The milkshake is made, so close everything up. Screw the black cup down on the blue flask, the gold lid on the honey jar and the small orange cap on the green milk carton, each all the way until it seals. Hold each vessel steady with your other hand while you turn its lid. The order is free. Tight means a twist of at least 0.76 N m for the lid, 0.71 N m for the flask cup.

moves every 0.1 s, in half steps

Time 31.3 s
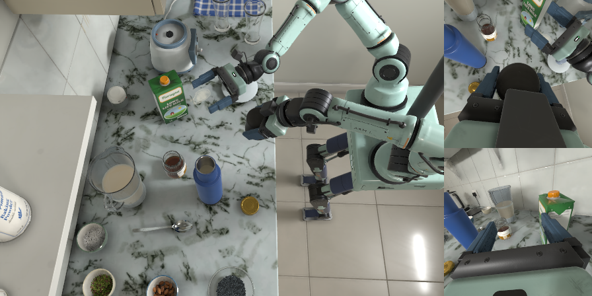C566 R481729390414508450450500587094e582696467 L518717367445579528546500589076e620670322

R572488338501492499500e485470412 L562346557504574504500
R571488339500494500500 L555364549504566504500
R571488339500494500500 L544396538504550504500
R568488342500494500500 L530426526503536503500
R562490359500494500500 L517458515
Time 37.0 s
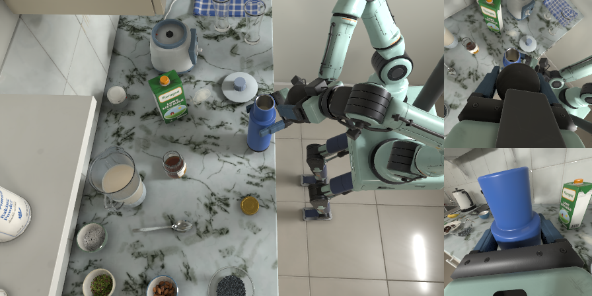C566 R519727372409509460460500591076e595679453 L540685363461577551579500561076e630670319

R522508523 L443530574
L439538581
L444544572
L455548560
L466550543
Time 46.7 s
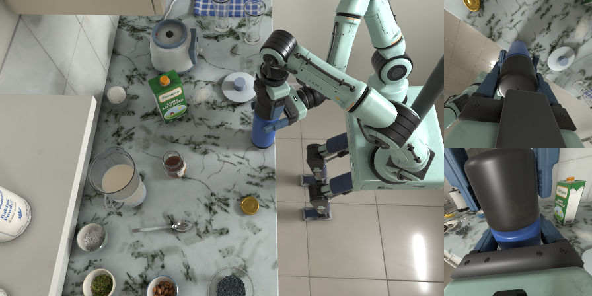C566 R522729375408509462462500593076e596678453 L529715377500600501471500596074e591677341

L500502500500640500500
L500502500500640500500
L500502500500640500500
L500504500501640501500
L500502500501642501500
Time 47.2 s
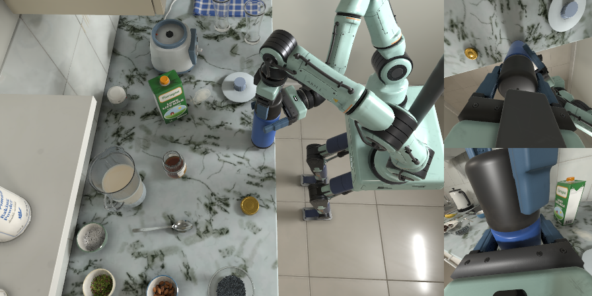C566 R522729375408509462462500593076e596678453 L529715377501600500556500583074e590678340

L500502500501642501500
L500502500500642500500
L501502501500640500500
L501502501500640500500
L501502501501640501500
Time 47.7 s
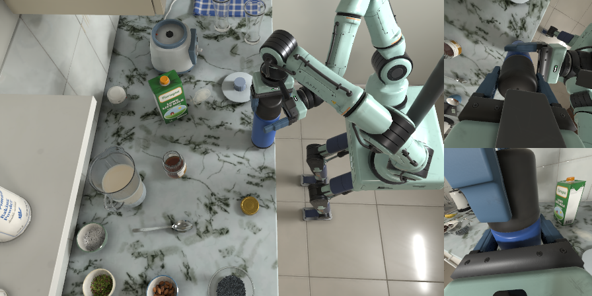C566 R522729375408509462462500593076e596678453 L529715377500600500600500507074e589679339

L500502500501640501500
L500502500501640501500
L500502500500640500500
L500502500500640500500
L500502500500640500500
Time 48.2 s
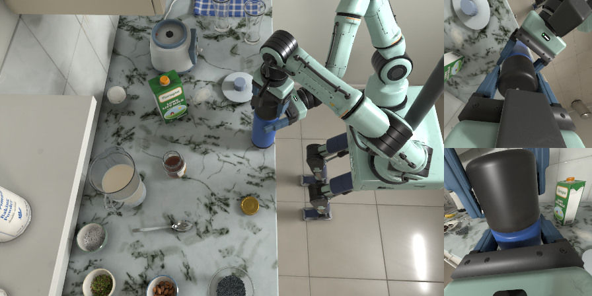C566 R522729375408509462462500593076e596678453 L529715377500600500568500427074e588680337

L501504501500634500500
R500496500 L501502501500628500500
L500504500500614500500
L500502500500600500500
L500504500500584500500
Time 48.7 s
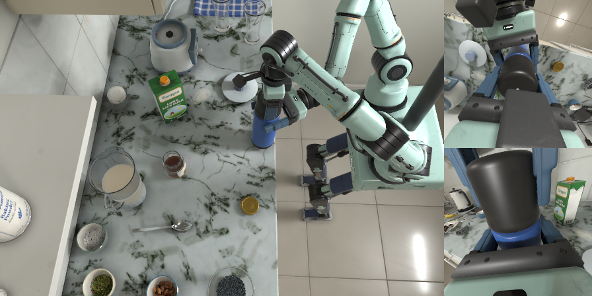C566 R522729375408509462462500593076e596678453 L529715377500600500496500400074e586681336

L500504500500572500500
L500504500500562500500
L501504499500552500500
L501504499500544500500
L501504499500538500500
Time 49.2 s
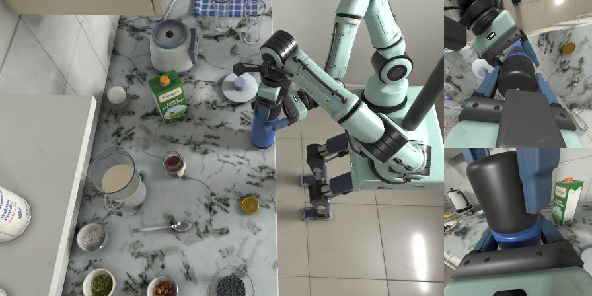C566 R522729375407509464464499593076e596678453 L529715378500600500458500409074e586681335

L501504499500528500500
hold
hold
hold
hold
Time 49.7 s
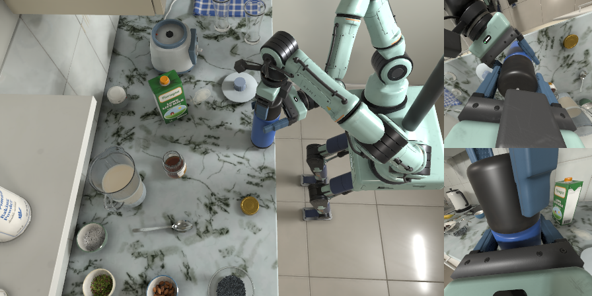C566 R522729375407509464464499593076e596678453 L529715377500600501450500414074e586681335

L500504500499506499517
hold
L500502500
hold
L501498501500496500500
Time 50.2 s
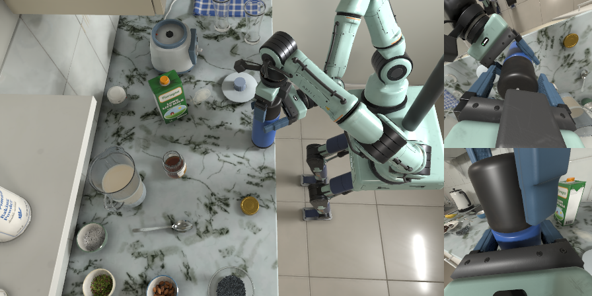C566 R522728375408509462462500592076e596678454 L529716377500600500448500415091e585682335

L501498501500466500500
L500500500500426500500
L500500500500394500500
L500500500500374500500
L501500501500368500500
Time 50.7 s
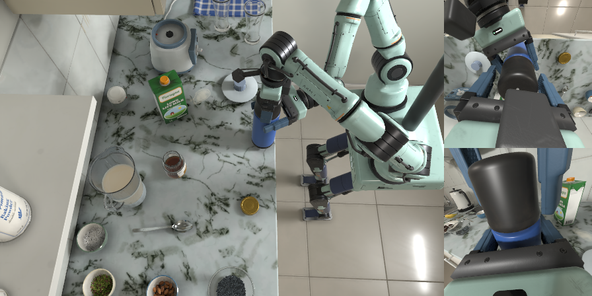C566 R522729375408509462462500592076e596678453 L529716377500600500479500402091e586681336

L501500499500366500500
R500498500500498500500 L501498499500364500500
L501498499500364500500
L500500500500364500500
L501500501500364500500
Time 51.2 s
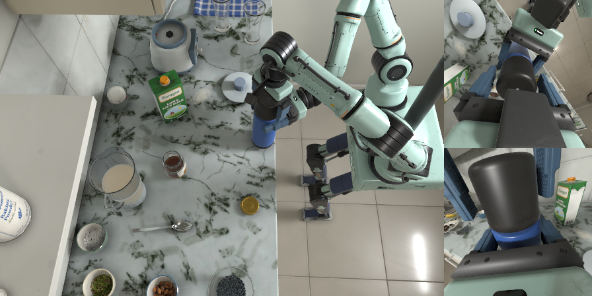C566 R522729375408509461461500592076e596678454 L529716377500600500561500421091e588679337

L500500500500364500500
L500500500500364500500
L500500500500364500500
L501500501500364500500
L500500500501364499500
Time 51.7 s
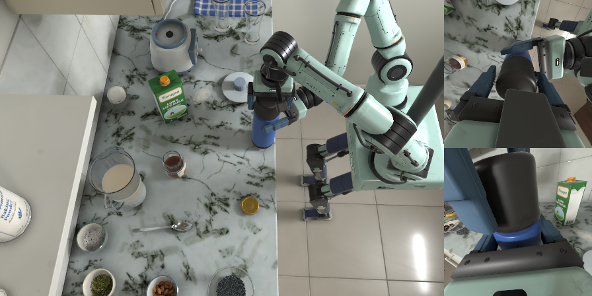C566 R522729375408509461461500592076e596678454 L529716377500600500600500505091e590678339

L501500501501368499500
L500500500501398499500
L500498500500436500460
L501500499500470500460
L503498500500490500460
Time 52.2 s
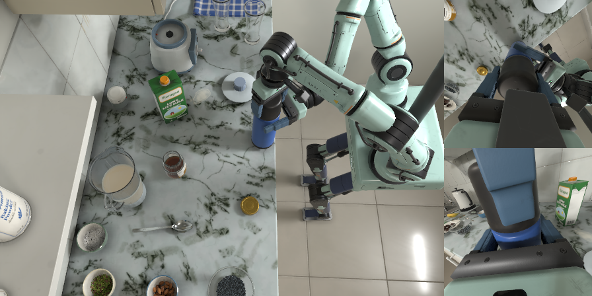C566 R522729375409509460459500591076e597678454 L529716377500600500580500560074e591677340

L501500501500496500490
L501500501500496500490
L501500501500496500490
hold
hold
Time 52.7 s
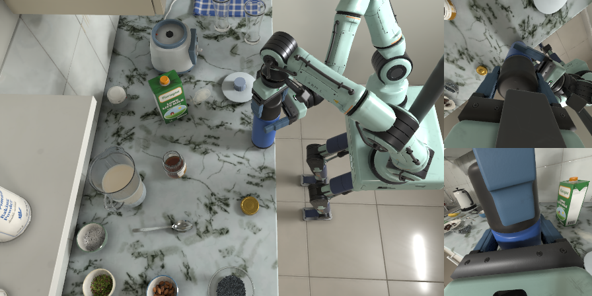C566 R522729375409509459459500591076e597678454 L529716377500600500580500561074e591677340

hold
hold
L501500501500504500500
L501500501500512500500
L501500501500520500500
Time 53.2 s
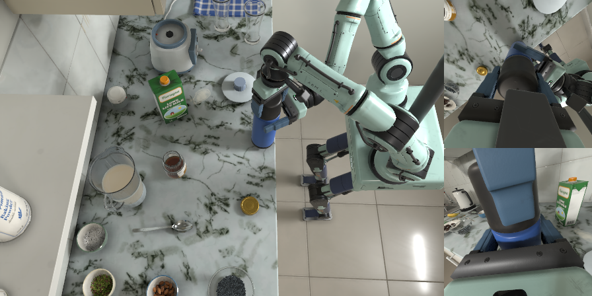C566 R522729375409508461460500592076e597678454 L529716378500600500580500560074e591677340

L501500499499524499500
L501500499499528499500
L501500499499532499500
hold
hold
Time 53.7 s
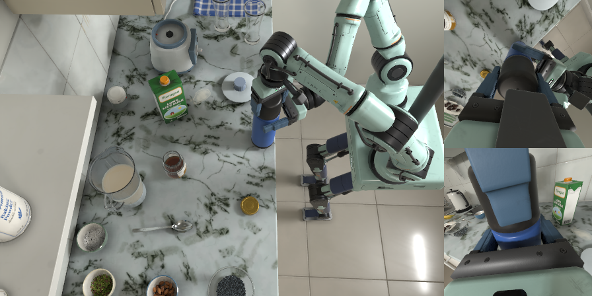C566 R522729375407509464464500593076e596678453 L529716378500600501587500550074e590678339

hold
hold
hold
L503498500500510500520
hold
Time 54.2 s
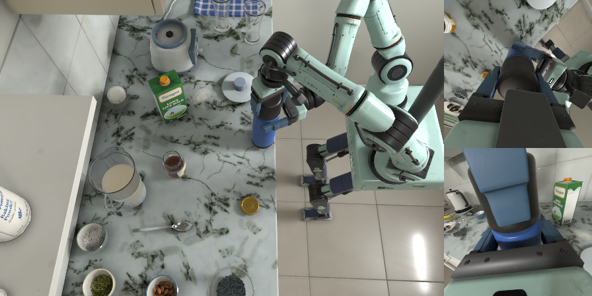C566 R522729375407509465464500593076e596678453 L529716378500600501588500548074e590678339

hold
L501500499
hold
L501492499499496499500
L500480500499486499500
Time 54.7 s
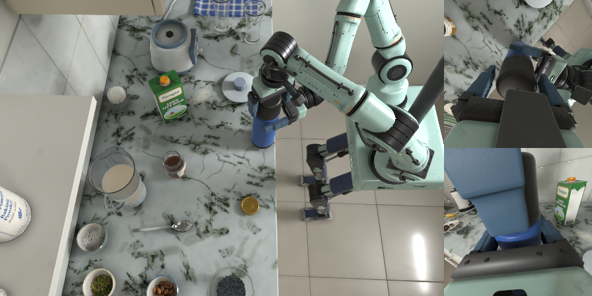C566 R522729375408509461461500592076e596678454 L529716377500600501589500545094e590678339

L500458500500468500500
L499442499500450500500
L497434489500434506500
L496444476500424508492
L494474456500422517500
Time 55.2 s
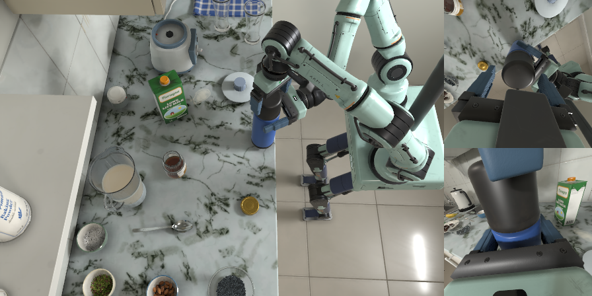C566 R522729375408509461461500592076e596678454 L529706376499600500572501570086e589678343

L490512435501424524500
L488558412501432533500
L484598388500440538500
L481634367500444544500
R498480513 L474674342495442544500
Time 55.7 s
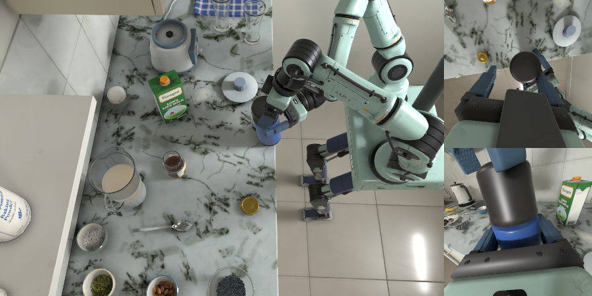C566 R522730373409511459459495591076e594679453 L528707368480598504540504592089e602672332

R496500507497500497490 L496500504499500501500
R498500504499500499490
R500500503499500499490
hold
hold
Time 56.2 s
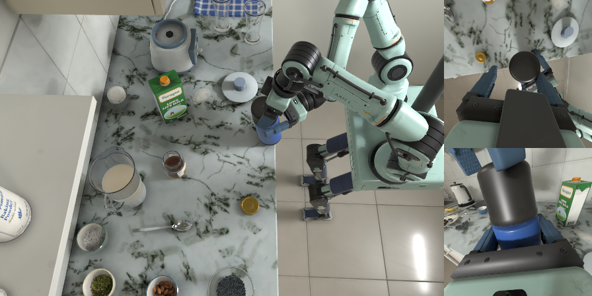C566 R522730373409510460459495591076e595679453 L527707368481598506539502592086e602672332

R500500503 L499494499
L500488500
L500474500
L501460499
L503448492
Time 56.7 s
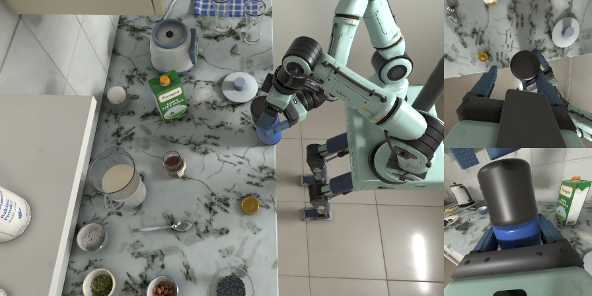C566 R522730373409510460459496591076e595679453 L527705368480598505539503592086e601673333

L506444478
L510446452
L513454424
L518472394500498503500
L519490375500496503500
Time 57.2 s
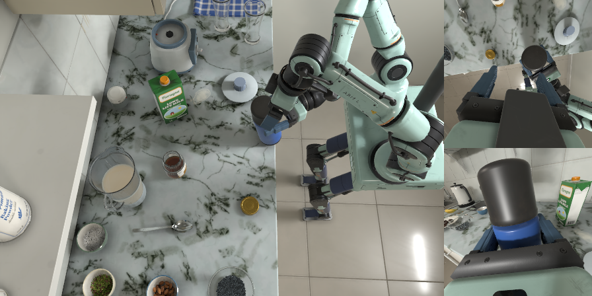C566 R522730373409510460459496591076e595679453 L529695359480598505539504592086e602672332

R500496500499500501500 L516520372498490507500
R500490500497500503500 L510546383500486511500
R499482499493500507500 L501578402498478518500
R494470494487500512500 L494604421498470524500
R483462483485498517500 L485632435498462530500
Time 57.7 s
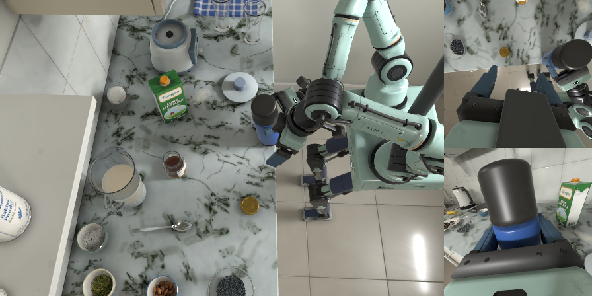C566 R522729373409507459459497591076e595679453 L530703338472596502530507595086e616670323

R471458470484498518500 L479652443501458535500
R452458449485496519500 L476666448503456538500
R435462429487494518500 L474670450505454540500
R419468412490490515500 L476666454506456541500
R409476402493488513500 L477656458507460540500
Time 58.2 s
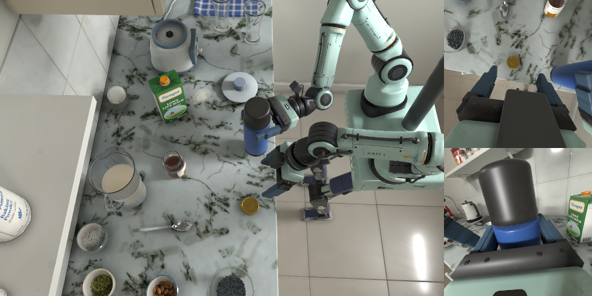C566 R513722364410492457457501590076e585686449 L525733327452587491499510600086e626670320

R404480393496486507500 L481636466508468534500
R402484389497486506500 L485614473509474530500
R402488386500486503500 L489588483508480523500
R402494389500486503500 L493564490505486517500
R409504396500486500500 L496540496
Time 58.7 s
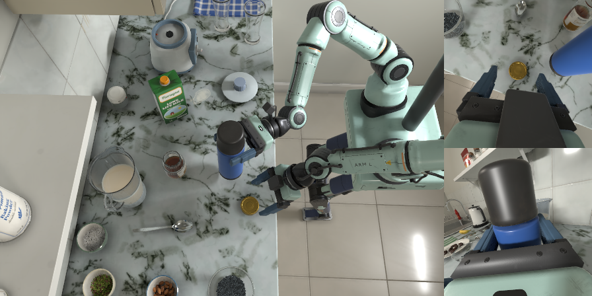C566 R495719343414487450449501586076e571698437 L522754321438577484480504598086e622670321

R417512407500488500500
R433522426501490499500
R449526444 L500502500501500501500
R466524464e485536461
R479520478e492524474
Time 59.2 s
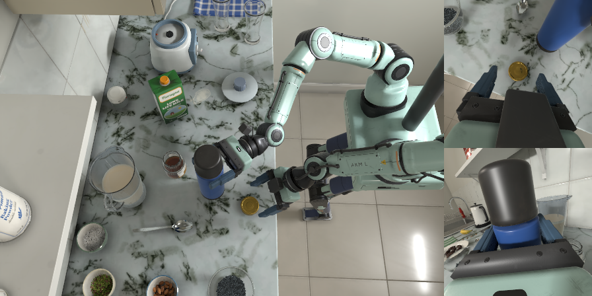C566 R482724329418487445444501583076e565711425 L522757321437576484479502598086e620670321

Re495512486
hold
hold
R500498500
hold
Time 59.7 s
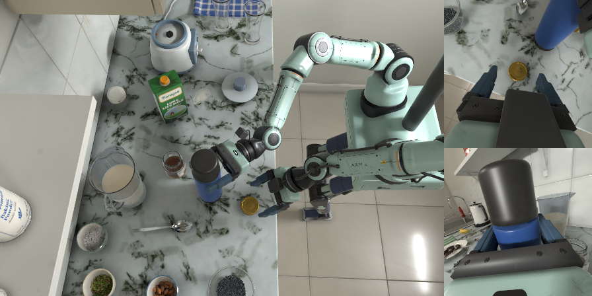C566 R480725328418488445444501583076e564712424 L522756321436576485479502598086e620670321

hold
R500500500 L497508500
R500506500499498501500 L492520500501500499500
R501514499 L480540500
R501520499500498503500 L470558498504498499500
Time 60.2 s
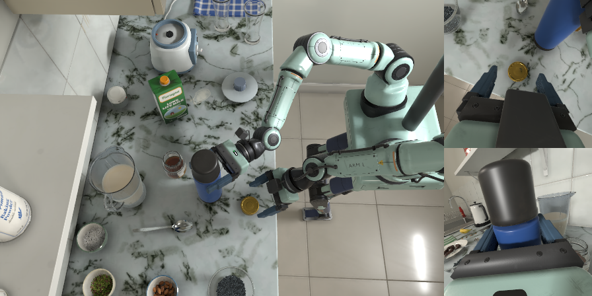C566 R480726328418487444444501583076e564713424 L521759321437576485479502598086e618670321

R503520497 L468566498
R501516499 L469564496
L477552497
R501504501500500500518 L484536498
hold
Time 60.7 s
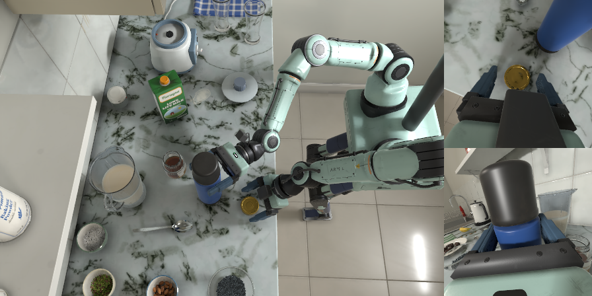C566 R480729328418486444443500582094e563715424 L515770320437576485478500598086e607674319

R501508499500500500500 L497510500
hold
L500502500500500500460
R500502500 L500500500500500500460
L500500500500500500460
